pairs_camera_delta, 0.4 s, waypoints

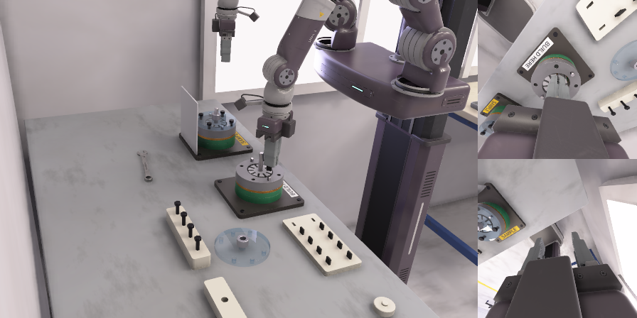R -45 -340 1626, -6 88 47, -8 -48 87, 56. L 79 3 1203, -6 88 47, -50 38 -77, 3. Base. Camera 1527, 6 -88 -47

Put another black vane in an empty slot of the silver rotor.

R: position x=+0 y=+0 z=+0 | L: position x=-1 y=+9 z=+5 grip=-3 | base forward=+0 left=+0 turn_left=+0.0
